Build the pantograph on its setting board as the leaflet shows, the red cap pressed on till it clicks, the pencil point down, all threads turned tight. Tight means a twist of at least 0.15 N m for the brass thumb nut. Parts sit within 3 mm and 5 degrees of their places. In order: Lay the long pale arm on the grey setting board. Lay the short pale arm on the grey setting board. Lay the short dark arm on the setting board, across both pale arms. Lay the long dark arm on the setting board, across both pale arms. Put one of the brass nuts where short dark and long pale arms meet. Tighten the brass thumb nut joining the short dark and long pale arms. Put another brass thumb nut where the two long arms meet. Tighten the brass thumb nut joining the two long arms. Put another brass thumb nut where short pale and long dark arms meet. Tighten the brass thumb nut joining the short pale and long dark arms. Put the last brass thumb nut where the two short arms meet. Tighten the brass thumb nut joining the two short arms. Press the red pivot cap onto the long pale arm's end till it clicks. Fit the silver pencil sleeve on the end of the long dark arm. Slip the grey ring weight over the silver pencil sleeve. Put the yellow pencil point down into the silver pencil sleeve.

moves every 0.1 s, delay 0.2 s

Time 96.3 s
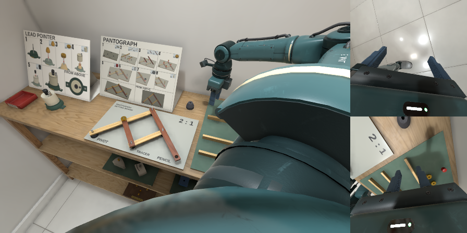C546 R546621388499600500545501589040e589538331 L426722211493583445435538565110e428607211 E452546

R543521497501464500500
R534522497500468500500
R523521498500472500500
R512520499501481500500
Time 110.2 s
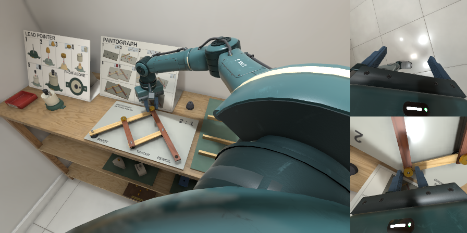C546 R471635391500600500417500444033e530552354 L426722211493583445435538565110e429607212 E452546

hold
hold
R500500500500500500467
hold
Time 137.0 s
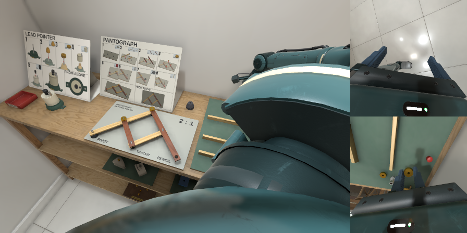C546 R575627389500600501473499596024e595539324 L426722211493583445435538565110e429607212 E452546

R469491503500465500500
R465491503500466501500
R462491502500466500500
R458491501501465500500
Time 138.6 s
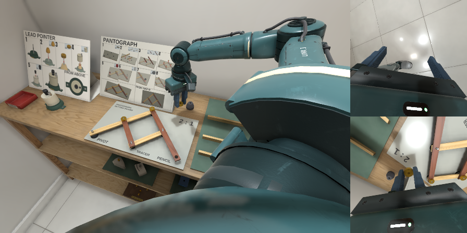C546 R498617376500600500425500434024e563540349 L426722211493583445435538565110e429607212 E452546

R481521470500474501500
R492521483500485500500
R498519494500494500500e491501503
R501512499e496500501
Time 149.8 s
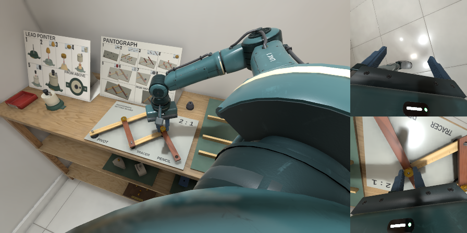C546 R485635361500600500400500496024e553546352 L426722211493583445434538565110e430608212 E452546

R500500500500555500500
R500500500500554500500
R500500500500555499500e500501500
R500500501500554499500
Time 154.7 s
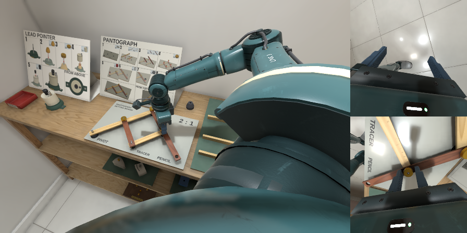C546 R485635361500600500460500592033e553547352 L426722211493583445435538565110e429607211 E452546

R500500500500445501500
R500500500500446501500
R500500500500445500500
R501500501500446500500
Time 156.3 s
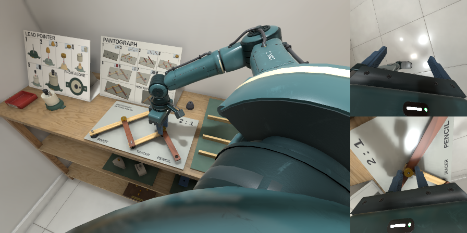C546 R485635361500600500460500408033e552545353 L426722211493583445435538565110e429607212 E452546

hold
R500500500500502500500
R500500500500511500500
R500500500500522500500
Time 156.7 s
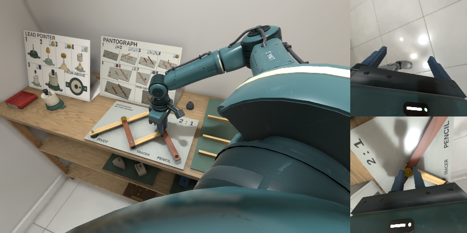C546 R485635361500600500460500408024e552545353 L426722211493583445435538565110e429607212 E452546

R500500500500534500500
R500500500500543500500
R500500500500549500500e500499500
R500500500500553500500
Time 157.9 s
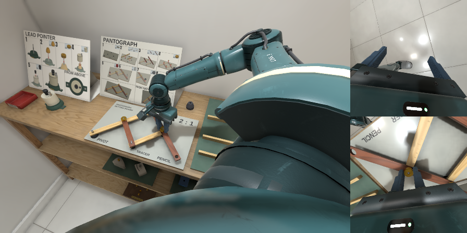C546 R485635361500600500426500567024e553547352 L426722211493583445435538565110e429607212 E452546

R500500500500555500500
R500500501500555500500
R500500501500555500500e500501500
R500500501500555500500
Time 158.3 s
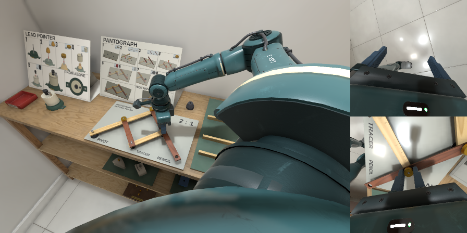C546 R485635361500600500495500600024e553548352 L426722211493583445434538565110e429608212 E452546

R500500500500555500500
R500500500500554500500
R500500500500554500500e500500500
R500500500500555500500
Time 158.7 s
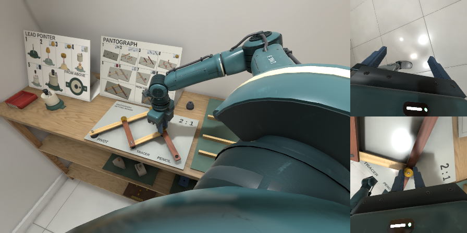C546 R485635361500600501567500575024e553549352 L426722211493583445435538565110e429607212 E452546

R500500500500554500500
R500500500500554500500
R500500500500554500500e500500500
R500500500500554500500
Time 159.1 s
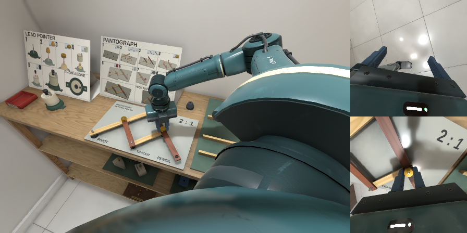C546 R485635361500600501599500516024e553549352 L426722211493583445435538565110e429607212 E452546

R500500500500550500500
R500500500500543500500
R500500500500535500500
R500500500500526500500
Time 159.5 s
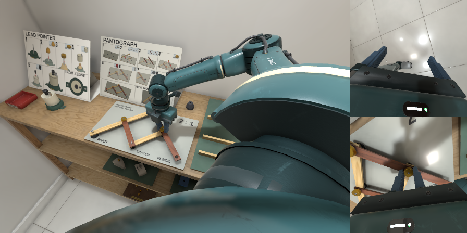C546 R485635361500600500583500444024e553550352 L426722211493583445434538565110e429608212 E452546

R500500500500515500500
hold
hold
R500500500500500500510
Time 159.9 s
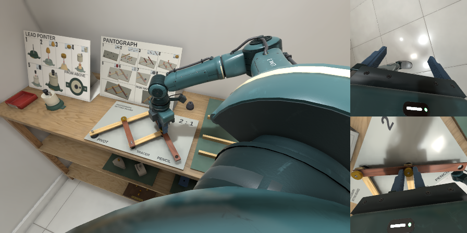C546 R485635361500600500556500417024e554550352 L426722211493583445435538565110e429608212 E452546

R500500500500500500509
hold
hold
R500500500500498500500
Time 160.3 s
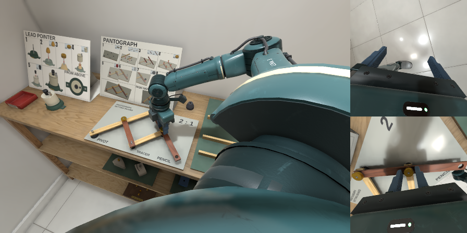C546 R485635361500600500555500416033e554550352 L426722211493583445435538565110e429608212 E452546

R500500500500489500500
R500500500500478500500e499496501
R500500500500466500500
R500500500500458501500
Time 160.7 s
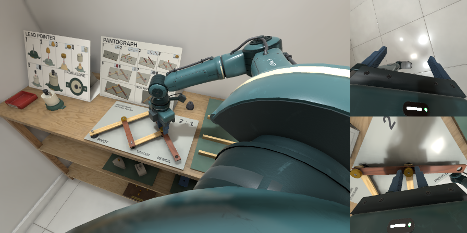C546 R485635361501600500567500426033e554550352 L426722211493583445435538565110e429608212 E452546

R500500499500451501500
R500500500500447500500
R500500500500446500500e498497501
R500500500500445500500
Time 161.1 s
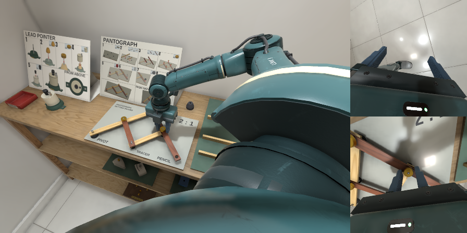C546 R485635361500600500599500483033e554550352 L426722211493583445435538565110e429608212 E452546

R500500500500445500500
R500500500500446500500
R500500500500446500500e498497501
R500500500500446500500
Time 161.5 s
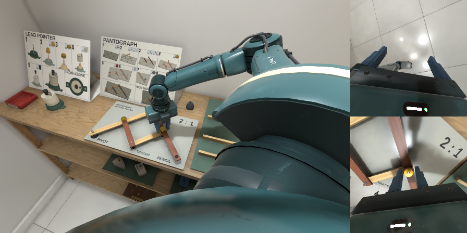C546 R485635361500600501582500558033e553549352 L426722211493583445434538565110e429608212 E452546

R499500500500445500500
R499500500500445500500
R500500500500446500500
R500500500500446500500e498497501
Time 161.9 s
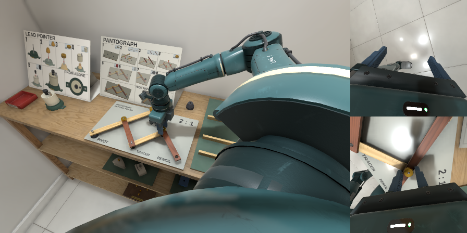C546 R485635361500600500517500599033e553548352 L426722211493583445435538565110e429608212 E452546

R500500499500445500500
R500500500500445500500
R501500500500446500500
R501500500500445500500e498496501
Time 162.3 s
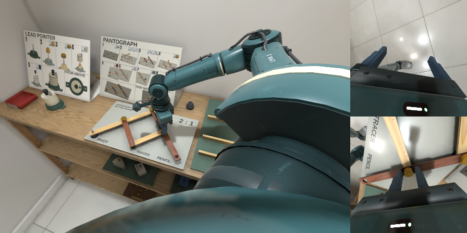C546 R485635361500600500443500582033e553547352 L426722211493583445435538565110e429607212 E452546

R500500499499445500500
R499500500499445500500
R500500500500446501500
R501500500500446501500
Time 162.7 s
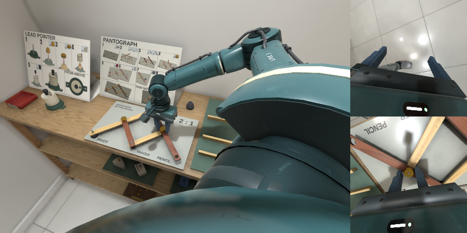C546 R485635361500600500404500527033e552546353 L426722211493583445435538565110e429607212 E452546

R501500500500446500500e498496501
R500500500500446500500
R500500500500451501500
R501500500500456501500
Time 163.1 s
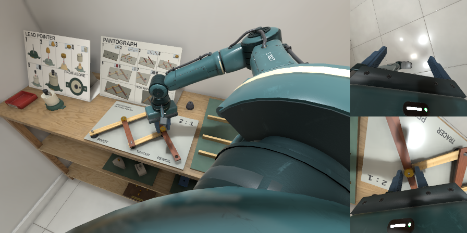C546 R485635361500600500417500444033e552545353 L426722211493583445435538565110e429607212 E452546

R500500500500465500500
R500500500500474500500
R500500500500485500500
hold
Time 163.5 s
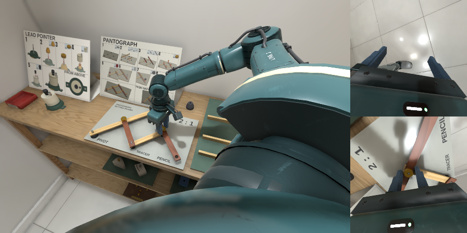C546 R485635361500600500456500410033e552546353 L426722211493583445435538565110e429607212 E452546

hold
R499500500500500500467
hold
hold
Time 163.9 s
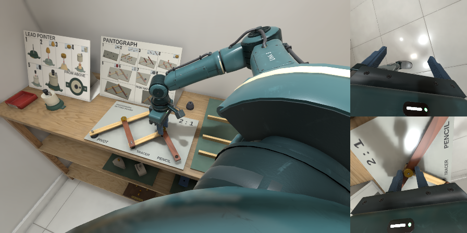C546 R485635361500600500460500408032e552546353 L426722211493583445435538565110e429607212 E452546

hold
R500500500500502500500
R500500500500511500500
R500500500500521500500
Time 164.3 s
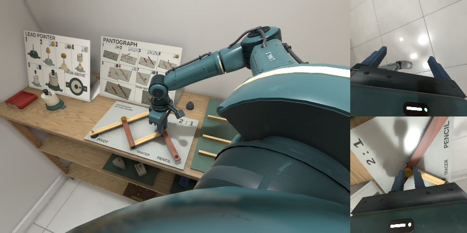C546 R485635361500600500460500408024e552546353 L426722211493583445435538565110e429607212 E452546

R500500500500534500500e500499500
R500500500500544500500
R500500500500550500500
R500500501500553499500
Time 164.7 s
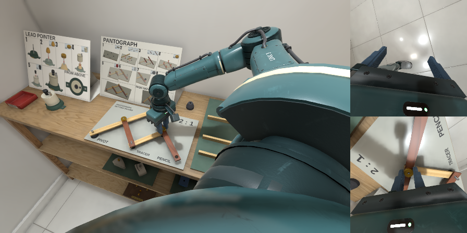C546 R485636361500600500424500435024e552546353 L426722211493583445434538565110e430608212 E452546

R500500500500554499500e500501500
R500500500500554499500
R500500500500555499500
R500500500500555499500e500501500
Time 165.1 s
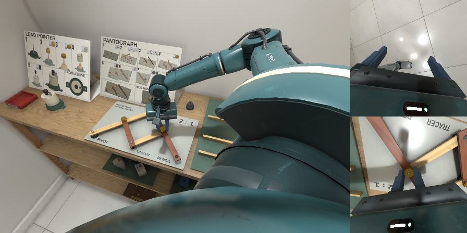C546 R485635361500600500400500505024e552546353 L426722211493583445435538565110e429608212 E452546

R500500500501555499500
R500500500501554499500
R500500500500554500500
R500500500500553500500e500500500
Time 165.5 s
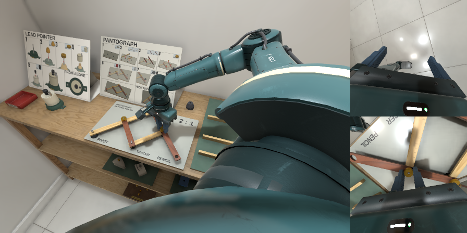C546 R485635361500600500433500575024e553547352 L426722211493583445435538565110e429607212 E452546

R500500501500554500500
R500500500500555500500
R500500500500555500500
R500500500499554500500e500500500
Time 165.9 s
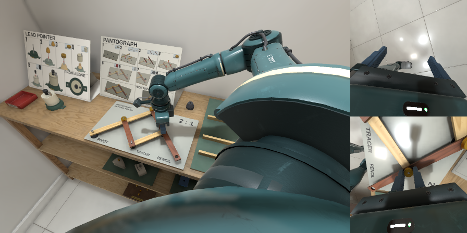C546 R485635361500600501504499600024e553548352 L426722211493583445435538565110e429607212 E452546

R500500500499554500500
R500500500499555500500
R500500500500555500500
R501500501500555500500
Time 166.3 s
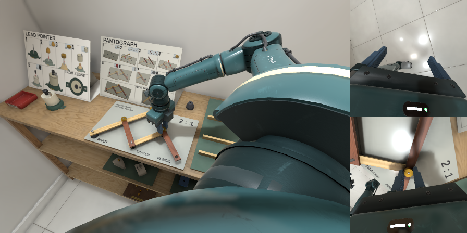C546 R485635361500600501565500576024e553548352 L426722211493583445434538565110e429608212 E452546

R501500500500550500500e501499500
R500500500500546500500
R500500500500538499500
R500500500500527500500
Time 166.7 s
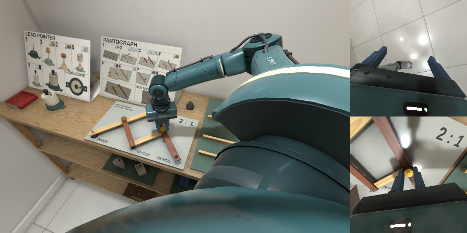C546 R485635361500600500600500505025e553549352 L426722212493583445435538565110e429607212 E452546

R500500500500515500500
hold
hold
R500500500500509500500
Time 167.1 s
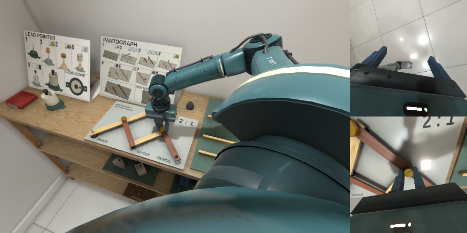C546 R485635361500600500598500481024e553549352 L426722211493583445435538565110e429607212 E452546

R500500500500518500500
R500500500500528500500
R500500500500535500500
R500500500500538500500e500500500
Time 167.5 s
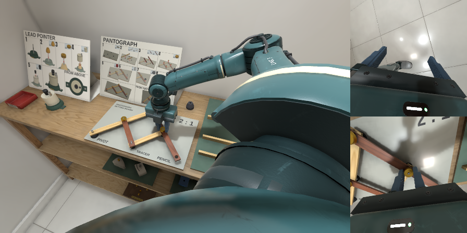C546 R485635361500600500594500466024e553549352 L426722211493583445435538565110e429607212 E452546

R500500500500536500500
R499500500500528500500
R499500500500520500500
R500500500500512500500
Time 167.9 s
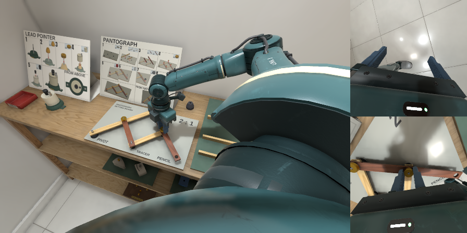C546 R485635361500600500563500423024e554550352 L426722211493583445435538565110e429607212 E452546

R500500501
hold
hold
R500500500500500500511
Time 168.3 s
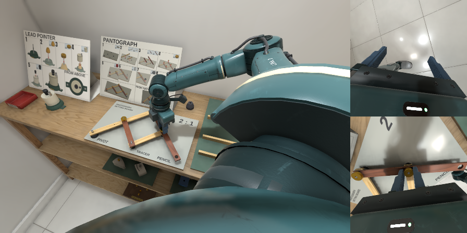C546 R485635361500600500555500417024e554550352 L426722212493583445435538565110e429607212 E452546

hold
hold
R500500500
hold
hold
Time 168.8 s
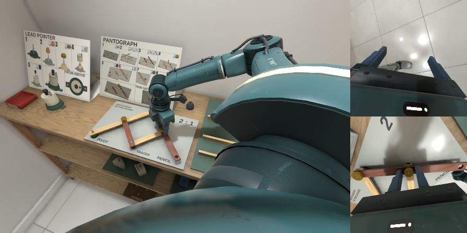C546 R485635361500600500555500417035e554550352 L426722211493583445435538565110e429607212 E452546

R500495500500499500500
R501484499500497500500
R502473499500495500500
R502466499500493500500
R502463498500491500500
R504462498500490500500e510486498
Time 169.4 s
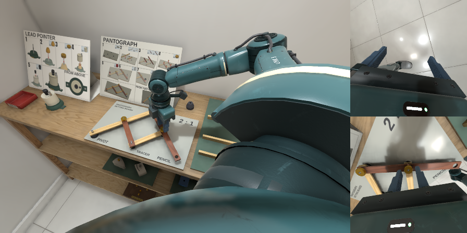C546 R486628361500600500559500419035e557547351 L426722211493583445435538565110e429607212 E452546

R510459496500484500505
R519455492500476500500
R530452488499470500500
R539453487499466500500
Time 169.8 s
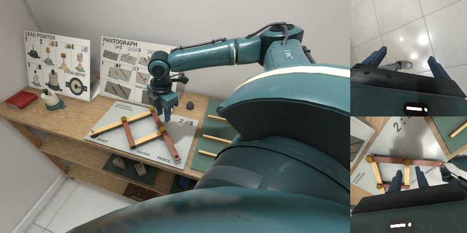C546 R489611360500600500574500433040e565541349 L426722211493583445435538565110e429607211 E452546

R547455487500464500500
R552460488500464500500
R557466490500464500500
R561472492499463500500
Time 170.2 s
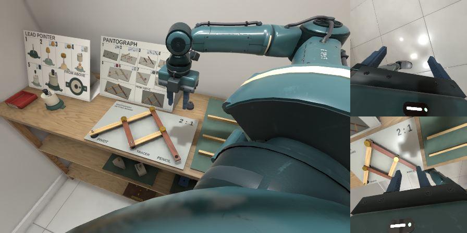C546 R506591355499600501597501475040e583538338 L426722211493583445435538565110e429607211 E452546

R564479495499463499500e540506448
R565486498500464500500e535509447
R565494502500464500500e530503446
R565501505500464500500e524497448
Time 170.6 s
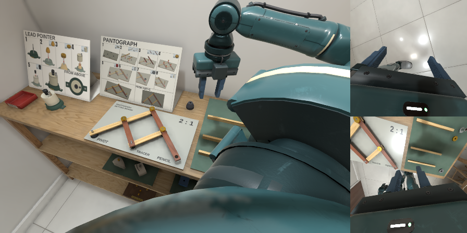C546 R531580352500600501596500527040e600540317 L426722211493583445435538565110e429607212 E452546

R564510508500463500500
R560519510501463500500
R556530511501463500500
R550539512501464499500e504506479
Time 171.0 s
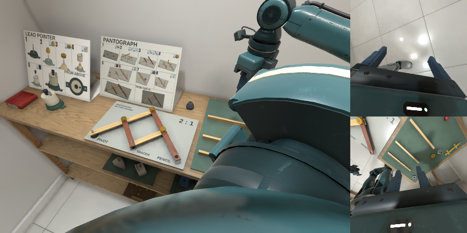C546 R558582355499600500570501571040e608539297 L426722212493583445435538565110e429607212 E452546

R544548513501465499500e502508487
R536555512501466500500e500509496
R528561510501467500500e499509502
R520565508501469500500
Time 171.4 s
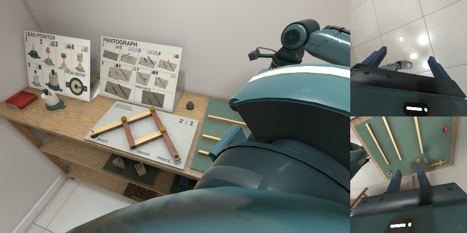C546 R578599359499600500527500596040e609543291 L426722211493583445434538565110e429608212 E452546

R513563506502472500500
R508558504502477500500e496511514
R504548503501483499500e495512515
R501534502501491499500
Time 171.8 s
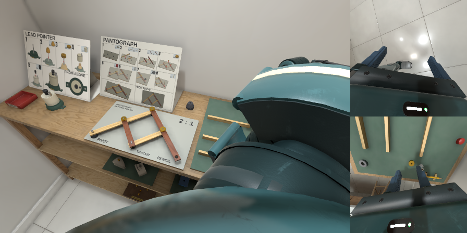C546 R586625362499600500485500599040e608546295 L426722211493583445435538565110e429607211 E452546

R501520501501496500500
R500508500
hold
hold
